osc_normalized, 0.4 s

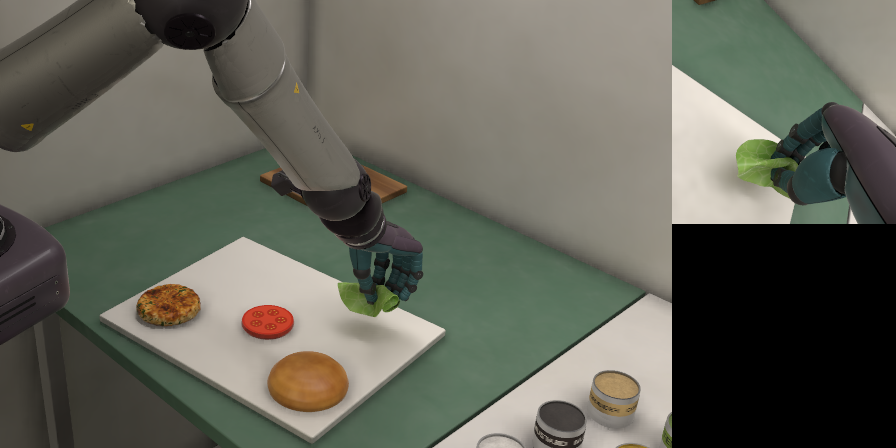R 482 -285 937, 0 0 -100, 100 -8 1, 0, tips 15 41 123, 21 56 125, 4 56 125, -13 52 122, -27 54 109. Base. Camera -470 -823 1653, 74 47 -49, 55 -83 4

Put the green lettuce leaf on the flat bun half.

[0.019, 0.036, 0.008, 0.000, 0.000, 0.000, 1.00, 0.000, -0.010, 0.001, 0.000, 0.000, 0.000, 0.000, 0.000, 0.000, 0.000, -0.013, 0.000, -0.001, -0.006, 0.000, 0.000, 0.000, 0.000]
